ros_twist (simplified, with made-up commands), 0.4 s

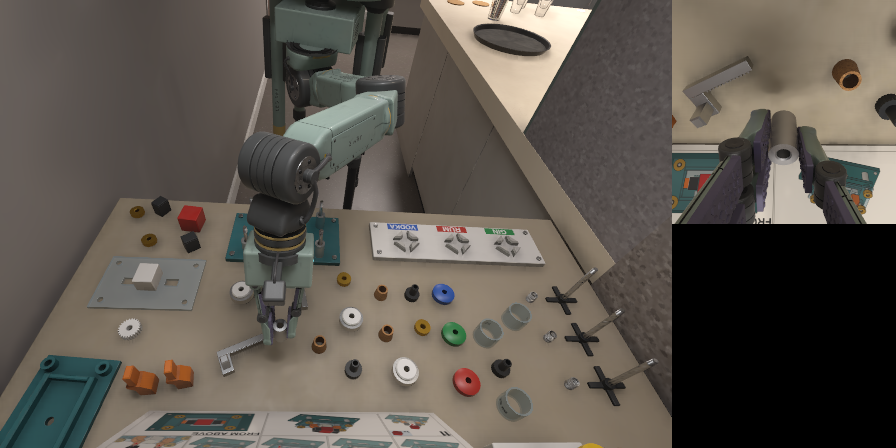R 909 138 97, 28 7 -96, -23 97 0, 19. Base. Camera 1129 225 571, -68 -8 -73, -21 97 9

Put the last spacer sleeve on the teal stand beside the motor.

twist: {linear: {x: -0.205, y: -0.131, z: 0.070}, angular: {x: 0.00, y: 0.00, z: 0.00}}
gripper: {position: 0.013}
cmd_vel: {linear: {x: 0.000, y: 0.000}, angular: {z: 0.000}}
